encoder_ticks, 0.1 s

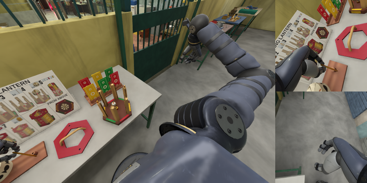R joints 112 104 -89 103 64 -113 108, 318 -642 277, 26 16 -95, -41 -88 -26, 36, tips 15 21 124, 24 72 125, 6 72 125, -10 40 66, -21 39 60. L joints 72 78 -83 113 82 -39 -6, 507 305 125, 12 1 -99, -76 65 -8, 0, tips 15 -38 124, 17 -56 125, 6 -43 71, -10 -40 63, -21 -40 57. Torso joints 647. Base. Camera 109 -52 596, 49 -44 -75, -66 -75 0
3325,3235,1038,3223,2778,763,3275,36,15,21,124,24,72,125,6,72,125,-10,40,66,-21,39,60,2865,2935,1098,3333,2975,1603,1976,0,15,-38,124,17,-56,125,6,-43,71,-10,-40,63,-21,-40,57,647,0,0,2048

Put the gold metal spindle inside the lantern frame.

3325,3235,1038,3223,2778,763,3275,37,15,21,124,24,73,125,6,72,125,-10,40,66,-21,39,60,2866,2935,1100,3335,2977,1600,1976,0,16,-41,123,17,-53,124,6,-43,71,-10,-40,63,-21,-40,56,647,0,0,2048
